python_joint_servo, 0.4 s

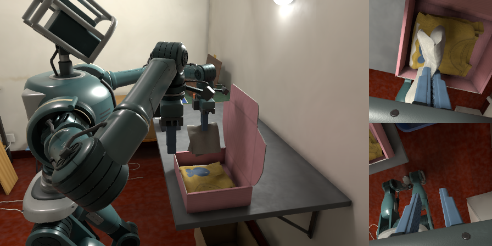R joints 129 72 -91 125 -57 112 -115, 293 -290 350, -1 0 -100, -10 -99 0, 30. L joints 93 22 -82 89 93 -98 68, 476 56 226, 1 0 -100, 0 -100 0, 3. Torso joints 391. Base. Camera 201 -878 666, 19 90 -40, 98 -21 0
right.servo_j([2.245, 1.252, -1.580, 2.182, -1.003, 1.953, -1.999])
right.gripper.move(0.030)
left.servo_j([1.632, 0.376, -1.439, 1.553, 1.620, -1.719, 1.179])
left.gripper.move(0.003)
torso.move(0.391)
base.move(0.000, 0.000, 0.000)

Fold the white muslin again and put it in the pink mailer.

right.servo_j([2.245, 1.252, -1.581, 2.182, -1.004, 1.953, -2.000])
left.servo_j([1.632, 0.375, -1.439, 1.552, 1.620, -1.719, 1.179])
left.gripper.move(0.005)
base.move(-0.001, -0.003, 0.000)
